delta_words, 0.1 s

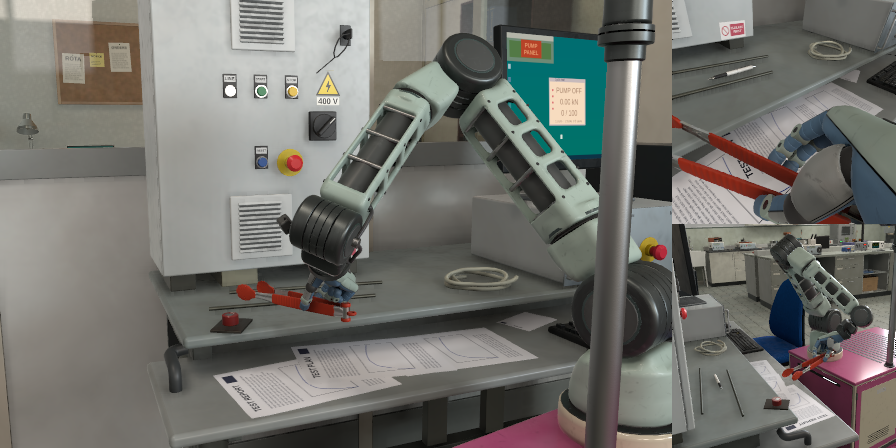R -37 291 1024, -44 82 37, 65 1 76, 24, tips 13 19 105, 20 57 106, 5 55 106, -8 35 51, -18 34 46. Camera 1099, 0 16 99, 100 0 0

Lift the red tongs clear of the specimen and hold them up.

R right 5 up 7 near 4 tipaway 0 close 15t501507499i499496499m500497499r500500500
